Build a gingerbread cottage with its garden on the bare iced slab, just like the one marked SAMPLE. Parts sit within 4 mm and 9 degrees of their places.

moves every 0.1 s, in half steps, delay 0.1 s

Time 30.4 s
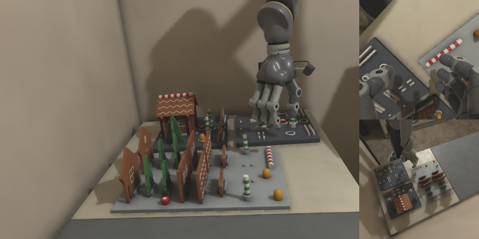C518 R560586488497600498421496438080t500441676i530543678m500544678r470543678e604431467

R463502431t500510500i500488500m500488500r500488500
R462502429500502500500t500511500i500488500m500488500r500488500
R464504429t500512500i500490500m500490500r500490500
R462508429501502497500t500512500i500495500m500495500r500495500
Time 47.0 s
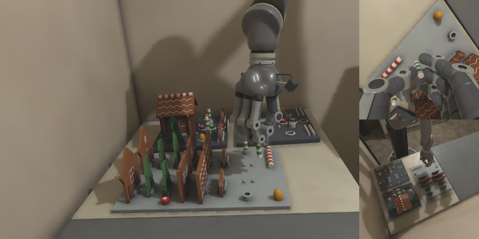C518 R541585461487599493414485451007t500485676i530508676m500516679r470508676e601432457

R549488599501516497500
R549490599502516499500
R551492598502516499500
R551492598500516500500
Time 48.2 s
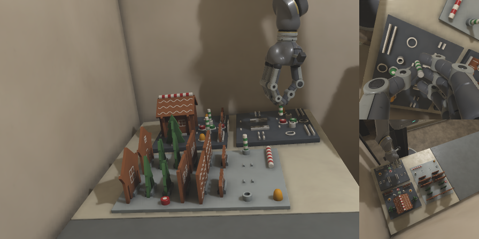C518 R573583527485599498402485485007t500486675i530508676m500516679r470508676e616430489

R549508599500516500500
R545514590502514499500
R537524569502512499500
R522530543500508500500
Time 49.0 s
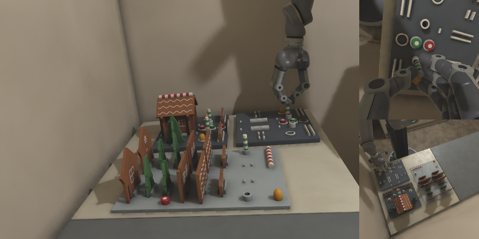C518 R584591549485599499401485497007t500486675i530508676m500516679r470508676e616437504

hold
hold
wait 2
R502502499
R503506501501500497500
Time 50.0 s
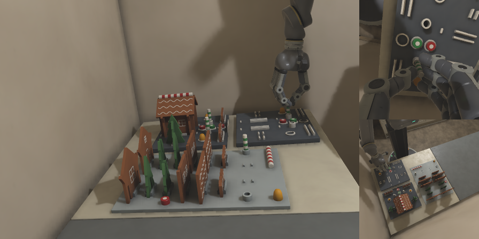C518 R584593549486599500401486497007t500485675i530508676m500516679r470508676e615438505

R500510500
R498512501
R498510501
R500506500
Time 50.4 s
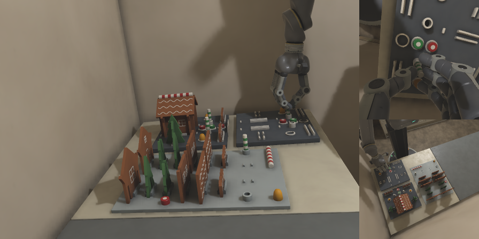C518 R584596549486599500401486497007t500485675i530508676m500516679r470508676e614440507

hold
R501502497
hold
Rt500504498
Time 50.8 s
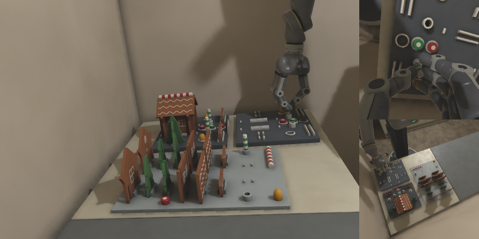C518 R584596549486599500401486497007t500486675i530508676m500516679r470508676e614440507

Rt500502499m500496498
Rt500499500m500501500
Rt500498500i500502500m500502500r500502500
R500500500t500497500i500504500m500503500r500504500
Rt500496500i500505500m500504500r500505500
Rt500490500i500512501m500508499r500512501
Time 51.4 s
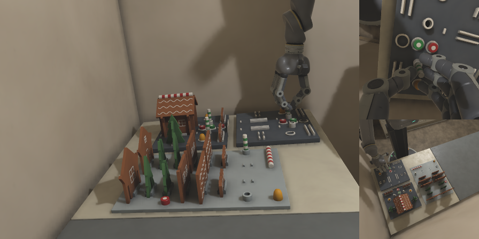C518 R584596549486599500401486497012t500483675i530510676m500518679r470510676e614440507

Ri500513501r500513501
Ri500511501m500504499r500511501
hold
Ri500503501r500503501
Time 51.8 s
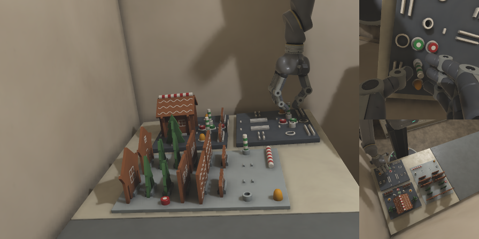C518 R584596549486599500401486497027t500475675i530522677m500525678r470522677e614440507

hold
hold
R500490500
R500476500
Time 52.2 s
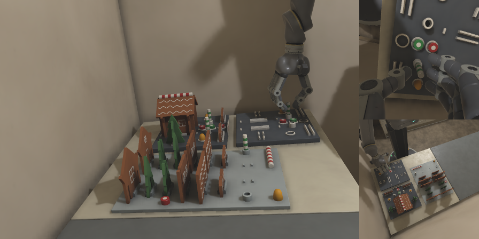C518 R584596549486599500401486497028t500474675i530524678m500525678r470524678e615440507

R497456488
R489440472
R479450446501500497500
R470474417500498496500
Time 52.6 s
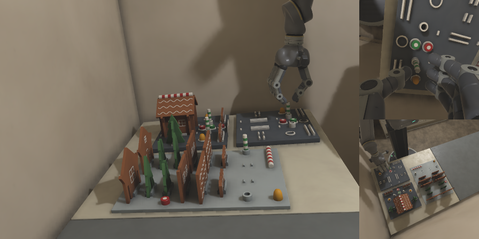C518 R583585545486599500401486497028t500474675i530524678m500525678r470524678e616432496

R462490401500498496500
R463496398500498496500
R465496397
R463496398499498498500
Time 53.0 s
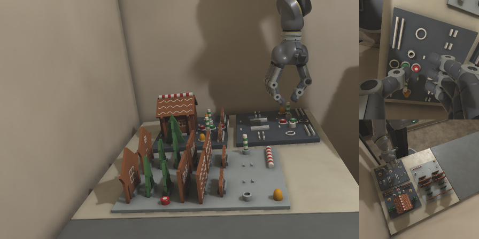C518 R576583526489599501401489496028t500474675i530524678m500525678r470524678e614429485

R463498398498498496500e480494434
R461500399500498496500
R460502397500498496500
R463502398
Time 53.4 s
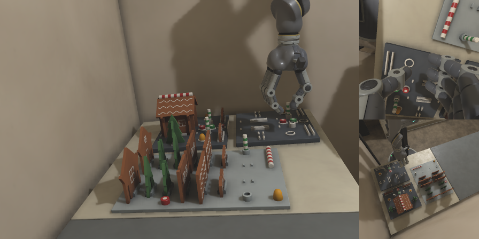C518 R568583503492600501400492495028t500474675i530524678m500525678r470524678e611428470

R466504399499498498500
R464506400498498496500
R461506399498498496500
R463508398499498498500
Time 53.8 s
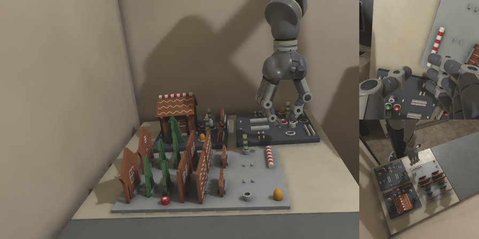C518 R560584480494600501400494494028t500474675i530524678m500525678r470524678e607428457

R464510400499498498500
R464512400499498498500
R462514401499498498500
R464516400498498496500e483526435
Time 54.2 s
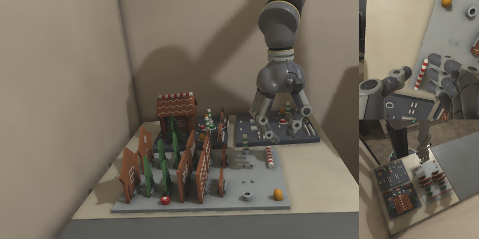C518 R552586455497600501400497492028t500474675i530524678m500525678r470524678e603433440

R464516400498498496500
R464516400499496498500
R467522412
R474528426499498498500
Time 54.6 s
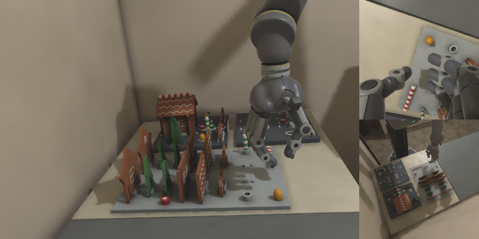C518 R545589435499600501400499490028t500474675i530524678m500525678r470524678e600438429

R483532455
R492530484
R500520500
hold
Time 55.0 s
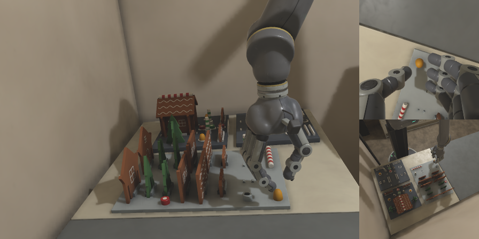C518 R541597424500600501401500490028t500474675i530524678m500525678r470524678e595445422

R500500500
hold
hold
R499508503
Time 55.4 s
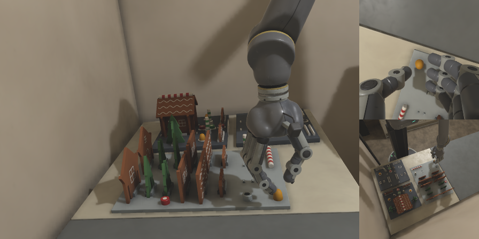C518 R541597424500600500401500490028t500474675i530524678m500525678r470524678e595445422

R501520502
R500530500
R500534500
R500528500
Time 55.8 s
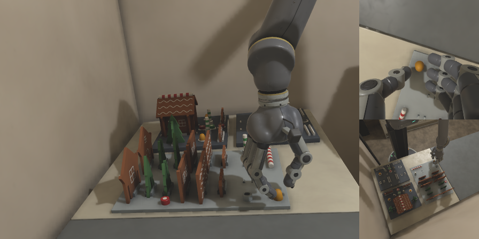C518 R541601424500600500401500490028t500474675i530524678m500525678r470524678e593448422

R501518502
R501508502
hold
hold
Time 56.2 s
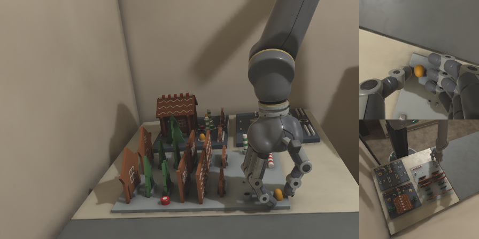C518 R541606424500600500401500490028t500474675i530524678m500525678r470524678e590451422

R500500500
Rt500501500i500498500m500499500r500498500
Rt500504500i500495500m500495500r500495500
Ri500495500r500495500
Rt500504500i500494500m500495500r500495500
Rt500504500i500495500m500495500r500495500
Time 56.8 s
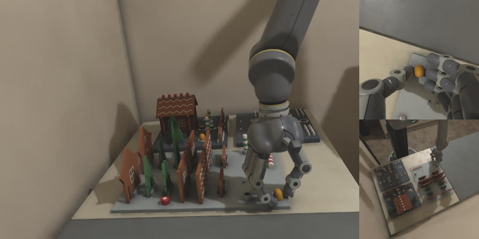C518 R541606424500600500401500490022t500476675i530521678m500521678r470521678e590451422

Rt500504500m500496500
Rt500501500i500499500m500499500r500499500
Rt500503499i500498499m500499499r500499499
Rt500505498i500497499m500497499r500498499
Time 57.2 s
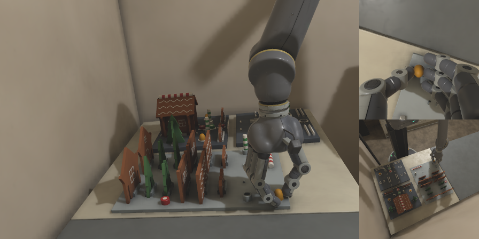C518 R541606424500600500401500490016t500479676i530516678m500519678r470517678e590451422

Rt500506498r500497499
Rt500506498i500497499m500495499r500497499
R501488502m500494498r500497499
R503474505i500498499m500493498
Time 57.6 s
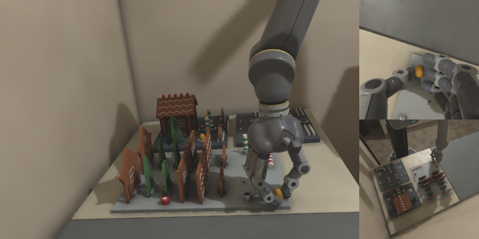C518 R541606424500600500401500490015t500481675i530514677m500519678r470514677e590451422

R511468528
R523472558499502498500
R530476579
R534480590499502498500
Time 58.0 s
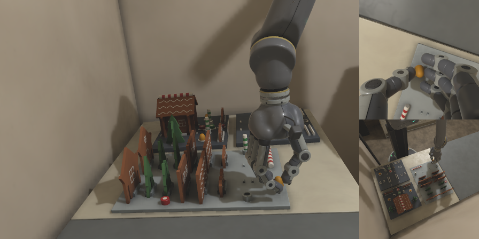C518 R544600431500600500400500490014t500482675i530512677m500519678r470513677e593445427

R537482593502504499500
R538482595e511476548
R538484595501502497500e511478550
R538486595e510482555
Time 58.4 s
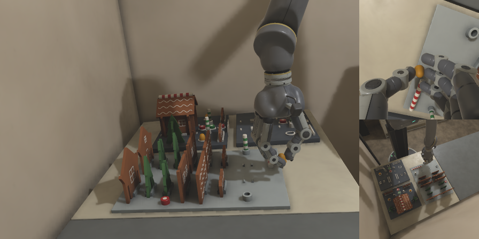C518 R551595451500600500400500492014t500482675i530512677m500519678r470513677e596439439

R538488595499504498500e511486557
R537490593e510488555
R538494595501502497500e506492555
R536498596501502497500
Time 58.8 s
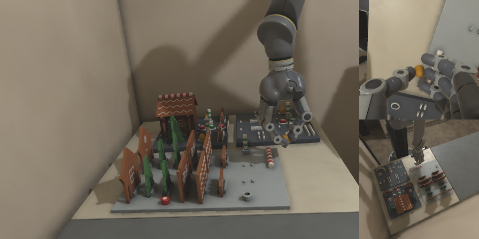C518 R560593472501600499400501494014t500482675i530512676m500519678r470513677e598435452

R538502595502504499500
R538506595502504499500
R538508595
R537510593501502497500
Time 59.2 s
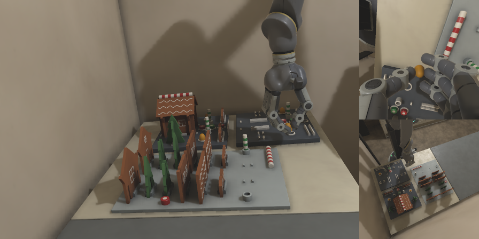C518 R568593494502600500400502497014t500482675i530512676m500519678r470513677e599435466

R530518579
R522528556502502499500
R512532530
R504530509
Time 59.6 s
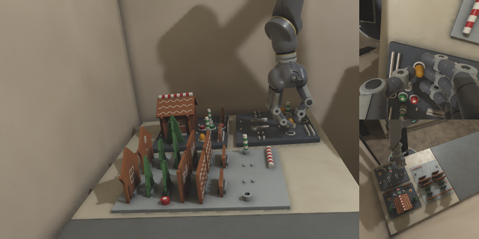C518 R575598512503600500400503498014t500482675i530512676m500519678r470513677e597439481

R502520499
hold
hold
hold
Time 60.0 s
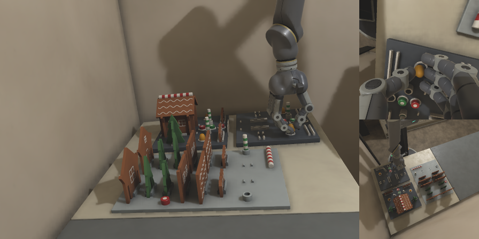C518 R575602512503600500400503498014t500482675i530512676m500519678r470513677e595441482

hold
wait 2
R498500501499500498500
Rt500504499m500492497
hold
